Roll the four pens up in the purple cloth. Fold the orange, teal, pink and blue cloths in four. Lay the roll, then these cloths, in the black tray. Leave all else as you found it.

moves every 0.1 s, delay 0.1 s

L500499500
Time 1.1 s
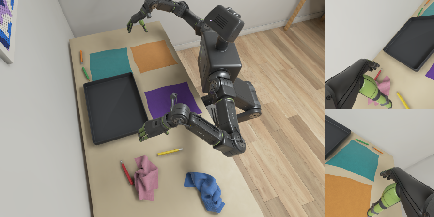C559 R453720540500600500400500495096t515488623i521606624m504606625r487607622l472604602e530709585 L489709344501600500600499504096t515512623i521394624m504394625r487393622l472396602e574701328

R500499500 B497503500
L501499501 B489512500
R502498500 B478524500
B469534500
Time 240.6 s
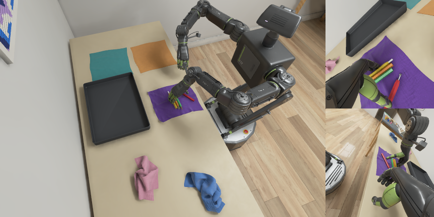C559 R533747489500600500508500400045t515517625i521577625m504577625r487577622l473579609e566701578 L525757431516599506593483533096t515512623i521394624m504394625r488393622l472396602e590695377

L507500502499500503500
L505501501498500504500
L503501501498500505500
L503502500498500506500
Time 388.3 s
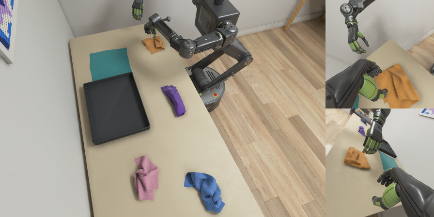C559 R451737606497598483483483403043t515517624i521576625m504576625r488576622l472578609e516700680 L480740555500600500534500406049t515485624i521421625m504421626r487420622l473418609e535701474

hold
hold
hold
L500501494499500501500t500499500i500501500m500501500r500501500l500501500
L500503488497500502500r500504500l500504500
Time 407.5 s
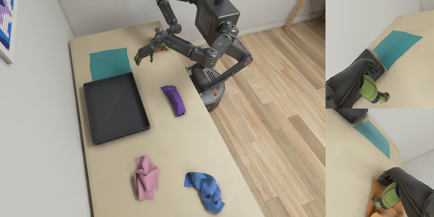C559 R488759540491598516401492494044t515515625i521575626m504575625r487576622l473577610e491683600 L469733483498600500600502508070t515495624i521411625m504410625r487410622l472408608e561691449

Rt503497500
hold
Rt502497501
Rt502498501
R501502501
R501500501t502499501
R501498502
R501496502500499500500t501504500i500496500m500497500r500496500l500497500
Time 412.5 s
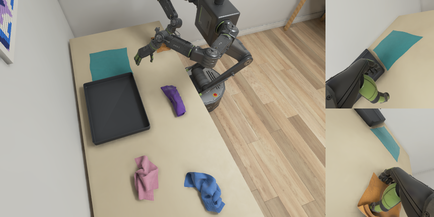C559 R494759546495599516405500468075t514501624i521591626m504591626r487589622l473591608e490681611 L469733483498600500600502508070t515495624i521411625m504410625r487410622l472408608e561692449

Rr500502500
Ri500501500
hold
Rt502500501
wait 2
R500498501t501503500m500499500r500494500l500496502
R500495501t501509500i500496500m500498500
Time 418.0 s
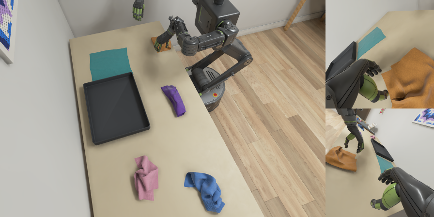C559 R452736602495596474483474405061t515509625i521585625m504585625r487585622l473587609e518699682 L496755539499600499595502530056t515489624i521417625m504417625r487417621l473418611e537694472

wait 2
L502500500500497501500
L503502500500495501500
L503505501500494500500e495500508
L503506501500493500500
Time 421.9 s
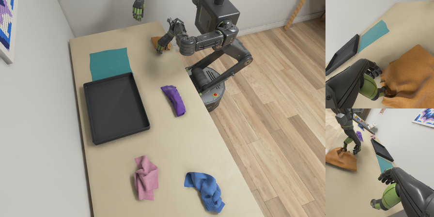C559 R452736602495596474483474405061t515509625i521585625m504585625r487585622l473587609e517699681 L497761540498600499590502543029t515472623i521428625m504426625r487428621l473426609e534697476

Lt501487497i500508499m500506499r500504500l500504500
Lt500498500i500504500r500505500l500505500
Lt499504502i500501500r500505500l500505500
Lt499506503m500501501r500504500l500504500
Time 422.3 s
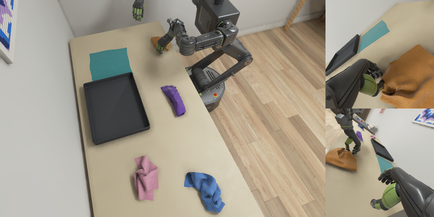C559 R452736602495596474483474405061t515509625i521585625m504585625r487585622l473587609e517699681 L497761540498600499590502543014t516462621i521434624m504432624r487433621l472431609e533697477

L502502500t499505502i500499501r500503500l500503500
Lt499506502i500499501r500500501l500501500
Lt499510501i500497501m500498500r500496500l500496500
Lt499511502i500496501m500497500r500494500l500494500
Lt500511502
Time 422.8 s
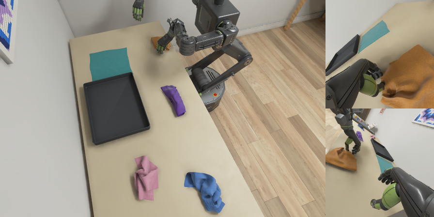C559 R452736602495596474483474405061t515509625i521585625m504585625r487585622l473587609e517699681 L497761540498600499590503543018t515466623i521434625m504432625r487434622l472432609e533697477

Lt500510502i500495501
Li501497501m500502500r500501500l500501500
Lt500510502
Lt500505502i500500501m500504501r500504500l500503500
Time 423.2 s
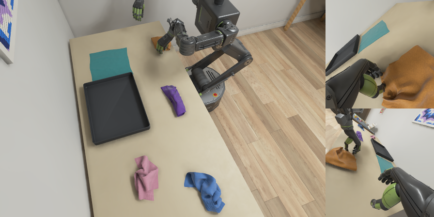C559 R452736602495596474483474405061t515509625i521585625m504585625r487585622l473587609e517699681 L497761540498600499590502543024t515471623i521432625m504431625r487430622l472428609e533697477

Lt500497500i500502500m500501500r500505500l500505500
Lt501488497i500507498m500502499r500505500l500505500
Lt501484496i500509498m500503499r500505500l500505500
Lt501487496m500503499
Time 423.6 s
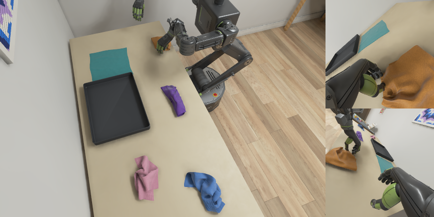C559 R452736602495596474483474405061t515509625i521585625m504585625r487585622l473587609e517699681 L497761540498600499590502543015t516465623i521437624m504433625r488435622l472433609e533697477

Lt501490497i499506499m500503499l500502500
Lt501494498i500505499m500504499r500502500l500503500
Lt501494498r500502500
Li500505499m500503500r500502500
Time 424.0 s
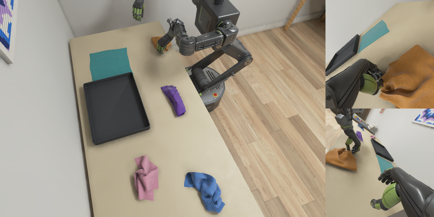C559 R452736602495596474483474405061t515509625i521585625m504585625r487585622l473587609e517699681 L497761540498600499590502543002t516456620i521441624m504438624r488439622l472437609e533697477

Lt501493498i499506499m500502500r500502500l500502500
Lm500502500r500502500
Lt501492497i500507498m500502500r500502500l500502500
Lm500502500r500502500l500502500
Lt501491497i500508498m500502500r500502500
hold
Ll500501500
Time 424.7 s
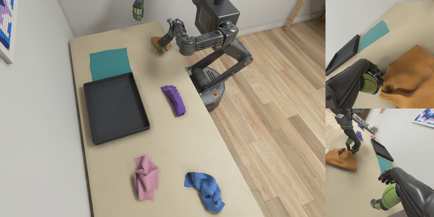C559 R452736602495596474483474405061t515509625i521585625m504585625r487585622l473587609e517699681 L497761540498600499590503543000t516455621i521442625m504442623r488443622l472441609e533697477

Lt501490496i499509497m500502500r500502500l500502500
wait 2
Li500510497r500501500
Lt502490496l500501500
hold
Lm500501500r500501500
Lt502490496i499510497
hold
Ll500501500
L502501500t502489496m500501500r500501500
L501498499i499511497
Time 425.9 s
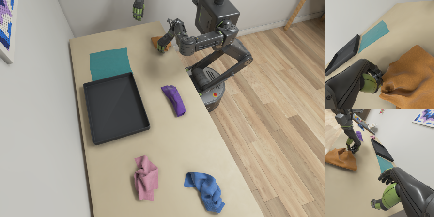C559 R452736602495596474483474405061t515509625i521585625m504585625r487585622l473587609e517699681 L497761540498600499590503543000t515454621i522442625m504445624r488446622l472444609e533697477

L500494499i499511496
L500491498t502489495i499512496m500502499r500501500l500501500
L500489498t503489495
L499488497
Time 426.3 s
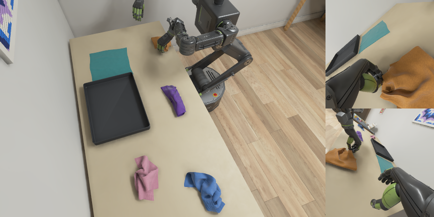C559 R452736602495596474483474405061t515509625i521585625m504585625r487585622l473587609e517699681 L497759539498600499590502543000t514453621i522442626m504445624r488447622l472445609e534696476

L496485496
L494483495500500501500
L492480493499501502500e505485496
L489478492499502503500
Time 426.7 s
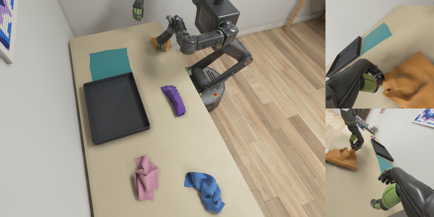C559 R452736602495596474483474405061t515509625i521585625m504585625r487585622l473587609e517699682 L494752538497600499590503543000t514453621i522443626m504446623r488448622l472446609e536691474

L487478490499503504500
L486479489498503504500
L486480489498503504500
L486481489498503505500
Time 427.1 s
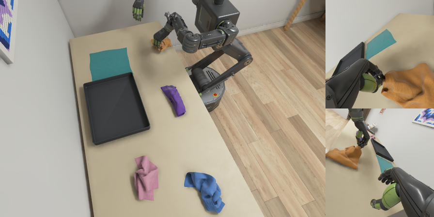C559 R452736602495596474483474405061t515509625i521585625m504585625r487585622l473587609e517699682 L489744534493600497591508540000t514453621i522443626m504446623r488448622l472446609e538688472

L485480490498503505500
L486480490498503505500
L489484491499503504500
L492489493499502503500
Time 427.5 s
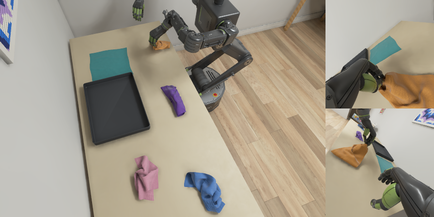C559 R452736602495596474483474405061t515509625i521585625m504585625r487585622l473587609e517699682 L482736530486599494592515535000t514453621i522443626m504446623r488448622l472446609e541685470

L496494496
hold
hold
hold
hold
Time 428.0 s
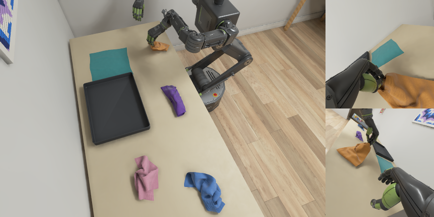C559 R452736602495596474483474405061t515509625i521585625m504585625r487585622l473587609e517699682 L479733528483598494593518533000t514453621i522443626m504446623r488448622l472446609e542684469

hold
L502500500
hold
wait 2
L500493500500500501500
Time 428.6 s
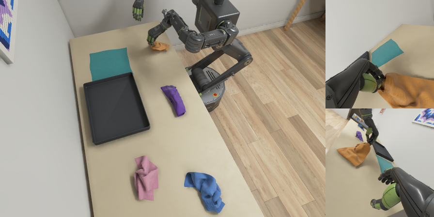C559 R452736602495596474483474405061t515509625i521585625m504585625r487585622l473587609e517699682 L479733528484598494593518533000t514453621i522443626m504446623r488448622l472446609e542684469

L499487501499500503500e500491504
L497480503498500505500e500487506
L496476505498500506500e500487507
L495474504498500506500
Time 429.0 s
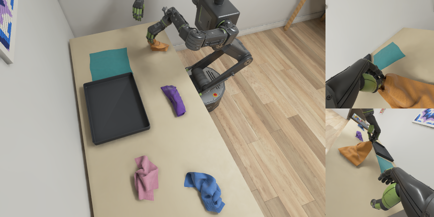C559 R452736602495596474483474405061t515509625i521585625m504585625r487585622l473587609e517699682 L477726530477597492591524533000t514453621i522443626m504446623r488448622l472446609e542680471

L495473503498500506500
L496473503498500506500
L497473503498500506500
L497473502498500506500
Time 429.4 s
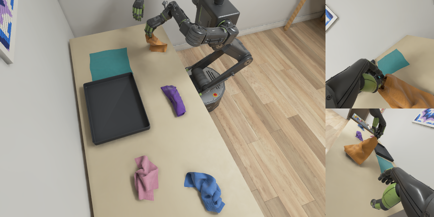C559 R452736602495596474483474405061t515509625i521585625m504585625r487585622l473587609e517699682 L475716531470595489589532532000t514453621i522443626m504446623r488448622l472446609e542676472

L497473501498500506500
L498473500498500505500e504486505
L498472500498500505500e505485505
L498473500498500506500
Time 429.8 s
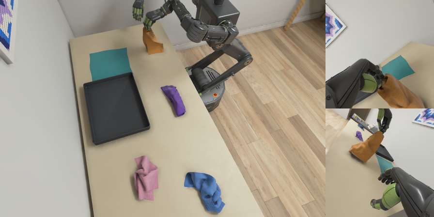C559 R452736602495596474483474405061t515509625i521585625m504585625r487585622l473587609e517699681 L473704532462592486586540531000t514453621i522443626m504446623r488448622l472446609e543671474

L498473499498500506500
L498473499498500505500
L499473499498500505500
L499473500499500505500
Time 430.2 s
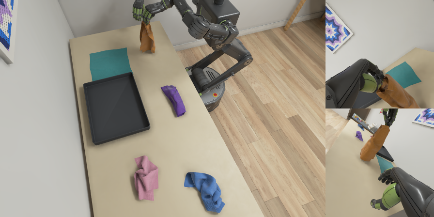C559 R452736602495596474483474405061t515509625i521585625m504585625r487585622l473587609e517699681 L471692531455587483582548529000t514453621i522443626m504446623r488448622l472446609e546665476

L499472500499500505500e505488505
L499473499498500505500e506488505
L499474498498500505500e505490504
L499478499499500504500
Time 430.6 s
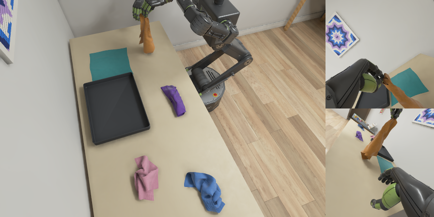C559 R452736602495596474483474405061t515509625i521585625m504585625r487585622l473587609e517699681 L470682531449584481579554528000t514453621i522443626m504446623r488448622l472446609e547662477

L500484499499500503500
L501492499
L501496499500500501500
hold
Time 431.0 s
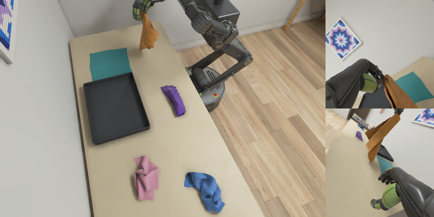C559 R452736602495596474483474405061t515509625i521585625m504585625r487585622l473587609e517699681 L469676531446582480577557527000t514453621i522443626m504446623r488448622l472446609e549660478

L502499499
hold
hold
hold
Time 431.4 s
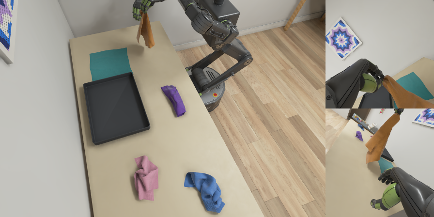C559 R452736602495596474483474405061t515509625i521585625m504585625r487585622l473587609e517699681 L469676531446582481577557528000t514453621i522443626m504446623r488448622l472446609e549660478

hold
hold
hold
hold
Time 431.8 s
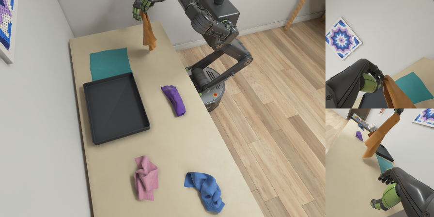C559 R452736602495596474483474405061t515509625i521585625m504585625r487585622l473587609e517699681 L469676531446582480577557528000t514453621i522443626m504446623r488448622l472446609e549660478

hold
hold
hold
hold
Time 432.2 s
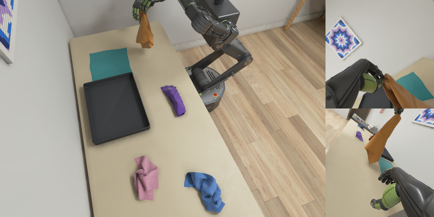C559 R452736602495596474483474405061t515509625i521585625m504585625r487585622l473587609e517699681 L469676531446582480577557528000t514453621i522443626m504446623r488448622l472446609e549660478

hold
hold
hold
hold
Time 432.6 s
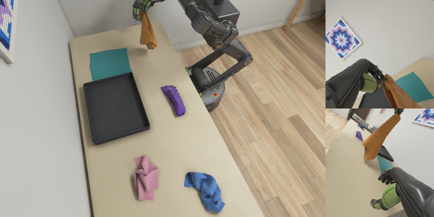C559 R452736602495596474483474405061t515509625i521585625m504585625r487585622l473587609e517699681 L469676531446582480577557528000t514453621i522443626m504446623r488448622l472446609e549660478

hold
hold
hold
hold
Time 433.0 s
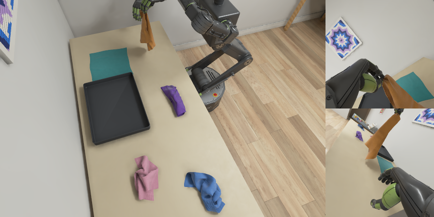C559 R452736602495596474483474405061t515509625i521585625m504585625r487585622l473587609e517699681 L469676531446582480577557528000t514453621i522443626m504446623r488448622l472446609e549660478

hold
hold
hold
hold
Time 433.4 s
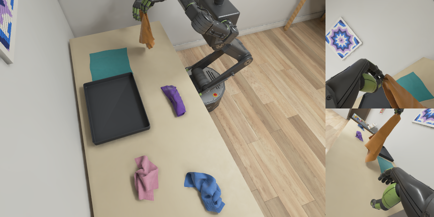C559 R452736602495596474483474405061t515509625i521585625m504585625r487585622l473587609e517699681 L469676531446582480577557528000t514453621i522443626m504446623r488448622l472446609e549660478

hold
hold
hold
hold
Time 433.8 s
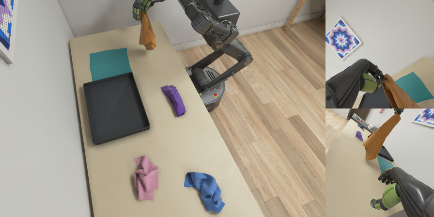C559 R452736602495596474483474405061t515509625i521585625m504585625r487585622l473587609e517699681 L469676531446582480577557528000t514453621i522443626m504446623r488448622l472446609e549660478

hold
hold
hold
hold
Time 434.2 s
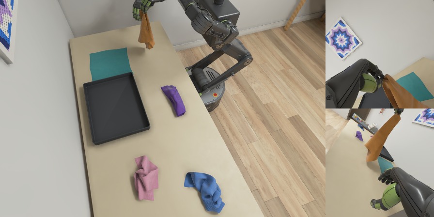C559 R452736602495596474483474405061t515509625i521585625m504585625r487585622l473587609e517699681 L469676531446582480577557528000t514453621i522443626m504446623r488448622l472446609e549660478

hold
hold
hold
hold
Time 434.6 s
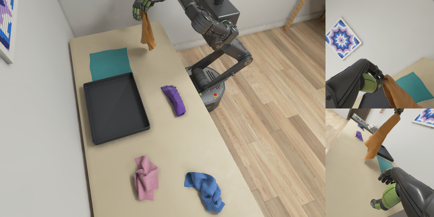C559 R452736602495596474483474405061t515509625i521585625m504585625r487585622l473587609e517699681 L469676531446582480577557528000t514453621i522443626m504446623r488448622l472446609e549660478

hold
hold
hold
hold
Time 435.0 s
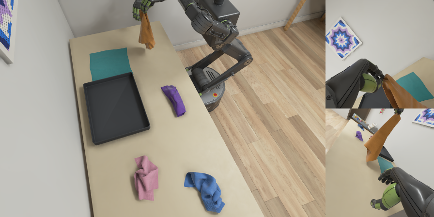C559 R452736602495596474483474405061t515509625i521585625m504585625r487585622l473587609e517699681 L469676531446582480577557528000t514453621i522443626m504446623r488448622l472446609e549660478

hold
hold
hold
hold
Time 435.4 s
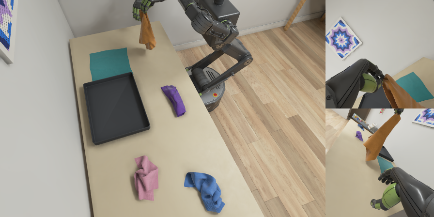C559 R452736602495596474483474405061t515509625i521585625m504585625r487585622l473587609e517699681 L469676531446582480577557528000t514453621i522443626m504446623r488448622l472446609e549660478

hold
hold
hold
hold
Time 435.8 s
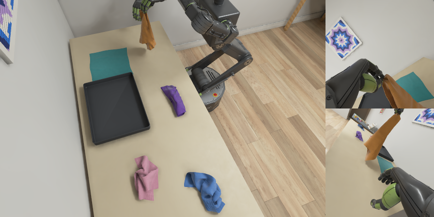C559 R452736602495596474483474405061t515509625i521585625m504585625r487585622l473587609e517699681 L469676531446582480577557528000t514453621i522443626m504446623r488448622l472446609e549660478

hold
hold
hold
hold
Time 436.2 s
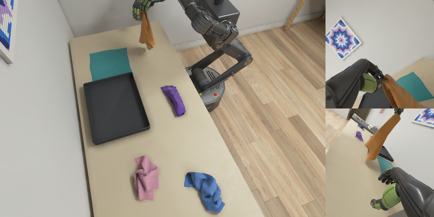C559 R452736602495596474483474405061t515509625i521585625m504585625r487585622l473587609e517699681 L469676531446582480577557528000t514453621i522443626m504446623r488448622l472446609e549660478

hold
hold
hold
hold
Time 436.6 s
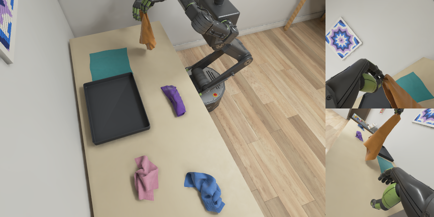C559 R452736602495596474483474405061t515509625i521585625m504585625r487585622l473587609e517699681 L469676531446582480577557528000t514453621i522443626m504446623r488448622l472446609e549660478

hold
hold
hold
hold
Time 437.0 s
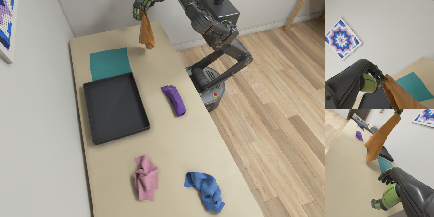C559 R452736602495596474483474405061t515509625i521585625m504585625r487585622l473587609e517699681 L469676531446582480577557528000t514453621i522443626m504446623r488448622l472446609e549660478

hold
hold
hold
hold
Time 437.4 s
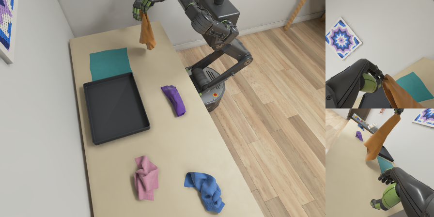C559 R452736602495596474483474405061t515509625i521585625m504585625r487585622l473587609e517699681 L469676531446582480577557528000t514453621i522443626m504446623r488448622l472446609e549660478

hold
hold
R503497498500503498500t500502500i500498500m500499500r500499500l500499500 L500499499500499500500
R505495496500507496500t501507500i500496500m500498500r500498500 L498498499501498499500
